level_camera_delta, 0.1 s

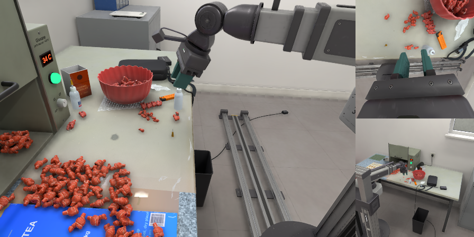R 17 249 586, -36 92 17, -18 -24 95, 30. Camera 1148, 3 55 84, 100 -5 0

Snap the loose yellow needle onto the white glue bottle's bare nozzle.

R499507475494500487500
